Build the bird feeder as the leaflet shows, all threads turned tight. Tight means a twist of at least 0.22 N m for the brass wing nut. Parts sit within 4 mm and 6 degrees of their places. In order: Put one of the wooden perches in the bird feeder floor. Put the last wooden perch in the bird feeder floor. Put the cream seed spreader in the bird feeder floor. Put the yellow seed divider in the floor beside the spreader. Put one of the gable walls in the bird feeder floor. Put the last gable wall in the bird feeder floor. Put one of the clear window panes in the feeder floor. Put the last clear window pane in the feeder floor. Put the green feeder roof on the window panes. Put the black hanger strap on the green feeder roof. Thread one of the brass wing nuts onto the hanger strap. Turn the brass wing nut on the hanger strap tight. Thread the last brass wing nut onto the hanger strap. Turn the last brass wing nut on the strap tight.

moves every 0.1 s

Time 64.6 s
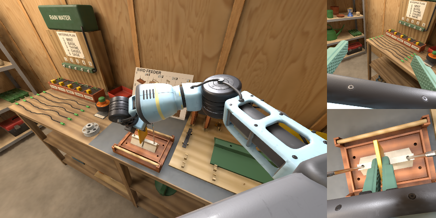C539 R475615353520588544592500460005e539549322 L346541253454509588588517544110e385609185 E484538

R500505500
R500505501
R500505500
R500506500
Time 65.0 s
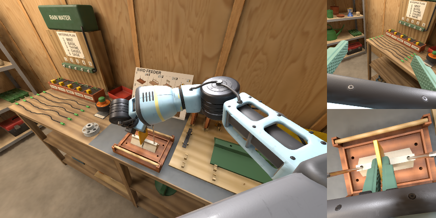C539 R475617353520587544592499460005e538550322 L346541253454509588588517544110e385609184 E484538

R500504500
hold
hold
R500509500
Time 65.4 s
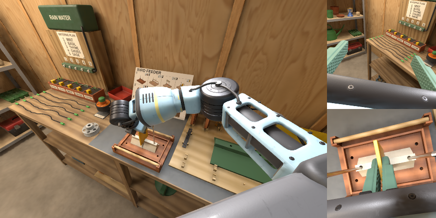C539 R475618353520587544592499460005e538551322 L346541253454509588588517544110e385609184 E484538

R500517500
R500518499
R500512500
R500507500
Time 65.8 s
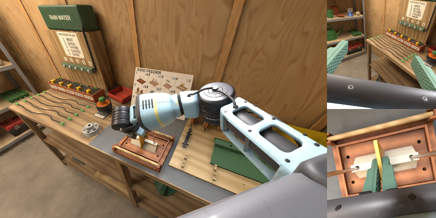C539 R475625353520587544592499460005e537554322 L346541253454509588588517544110e385609184 E484538

hold
hold
R500500500500501500519
hold
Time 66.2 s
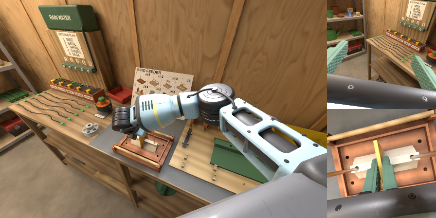C539 R475626353520587544591499459006e537555322 L346541253454509588588517544110e385609185 E484538

hold
hold
hold
hold
R499490497
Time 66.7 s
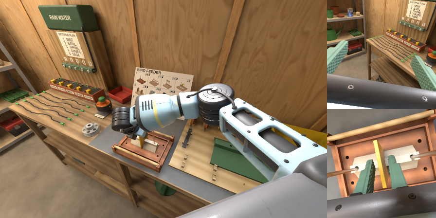C539 R475625353521587544591499459024e537555322 L346541253454509588588517544110e385609184 E484538

R498479495
R501469503
R508466514
R516469527501500500500
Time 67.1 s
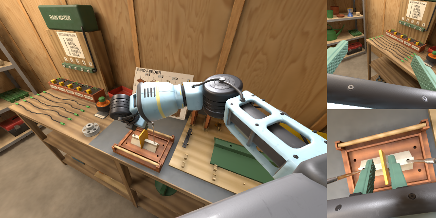C539 R477612356520587544591499459024e540548323 L346541253454509588588517544110e385609185 E484538

R524475535501500499500
R533481535502500499500
R540484530504500499500
R547488523504500498500e539488503
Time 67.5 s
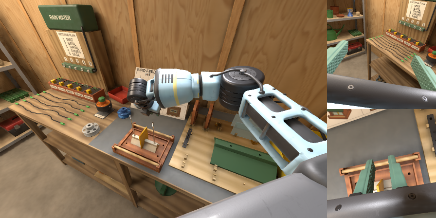C539 R492604370522585548591500459024e551543324 L346541253454509588588517544110e385609184 E484538

R550490519504500498503e541488501
R550493518504500498500
R549495519504501499500
R549496521504501499500
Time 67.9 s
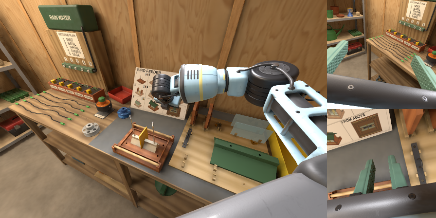C539 R514601379524582552591500459026e569540324 L346541253454509588588517544110e385609185 E484538

R549497523503500499500
R548499524502500499500
R547500524502500499500e529499493
R544501522
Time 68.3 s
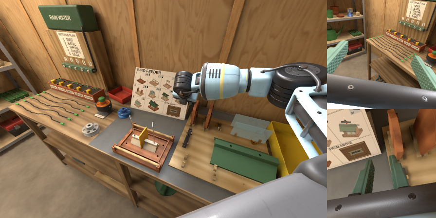C539 R534601389525580555591500459027e584540321 L346541253454509588588517544110e385609184 E484538

R540500520501500499500
R532500516
R522500511501500499500
R510500506
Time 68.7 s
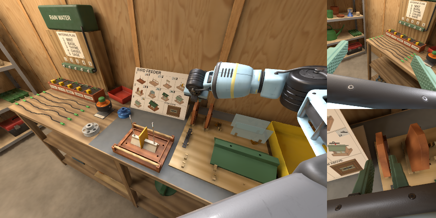C539 R547601395526579556591500459027e592541319 L346541253454509588588517544110e385609184 E484538

hold
hold
R500500499
R501502500
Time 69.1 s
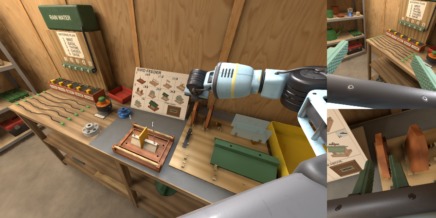C539 R547601395526579556591500459027e592541319 L346541253454509588588517544110e385609184 E484538

R502509504
R503518508
R504524510500499499500
R505524511
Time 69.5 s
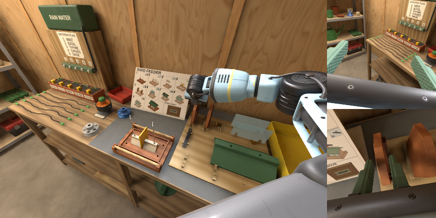C539 R548607398526579556591499459027e591544320 L346541253454509588588517544110e385609184 E484538

R505521510
R504517508500500500500e494506502
R502510504
hold
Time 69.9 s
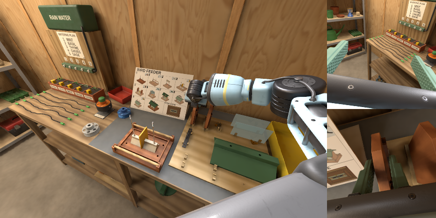C539 R550615402526579556591498459027e589548321 L346541253454509588588517544110e385609185 E484538

hold
R500499500500500500473
hold
hold
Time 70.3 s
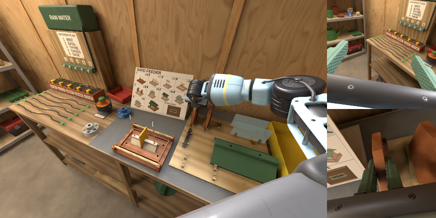C539 R549615402526579556591499460015e589548321 L346541253454509588588517544110e385609185 E484538

hold
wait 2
R500489500
R499477499
R490466495
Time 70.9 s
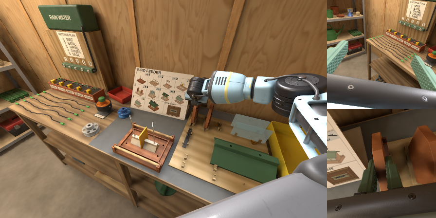C539 R549610402526579556591498459015e589546320 L346541253454509588588517544110e385609184 E484538

R479463491
R468461489
R463464486
R461464485e478479503
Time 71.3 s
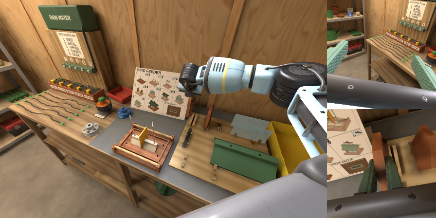C539 R537594397526579556591498459015e584539321 L346541253454509588588517544110e385609185 E484538

R462464485
R462464485
R461465485
R461464486
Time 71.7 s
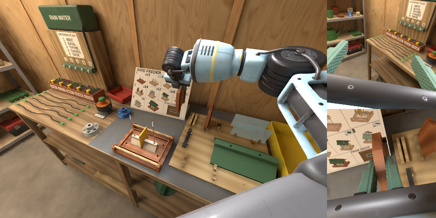C539 R520578390526579556591498459015e573530322 L346541253454509588588517544110e385609185 E484538

R461465486
R460467484
R458470482
R456476481500500501500
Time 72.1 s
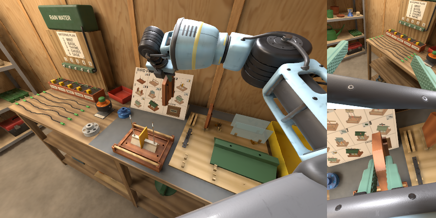C539 R503564383526579556591498459015e559523321 L346541253454509588588517544110e385609185 E484538

R454481480
R453487478
R452493477e457494489
R452499476
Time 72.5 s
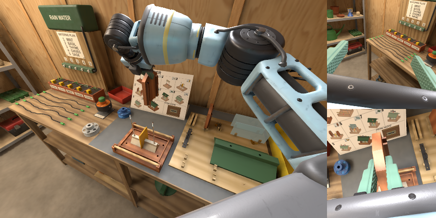C539 R482558374526579556591499459015e541520317 L346541253454510588588517544110e385609185 E484538

R452504475
R453511476
R455518478
R461528481
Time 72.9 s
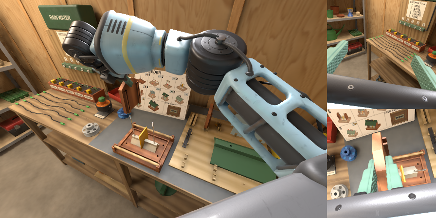C539 R462562363526579556591499459015e522523310 L346541253454509588588517544110e385609185 E484538

R468537485
R479546493
R488550499
R497553503500500501500
